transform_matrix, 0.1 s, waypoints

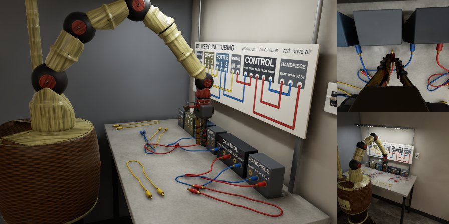R 663 -45 71, 2 0 -100, -1 -100 0, 13. Base. Camera 128 -1084 516, 32 91 -26, 94 -33 2
matrix: 1.000 -0.008 0.016 0.663 -0.008 -1.000 0.002 -0.045 0.016 -0.002 -1.000 0.071; gripper: 0.013
base: 0.000 0.000 0.000

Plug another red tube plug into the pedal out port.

matrix: 1.000 -0.008 0.026 0.671 -0.008 -1.000 0.001 -0.044 0.026 -0.001 -1.000 0.064; gripper: 0.000
base: 0.000 0.000 0.001
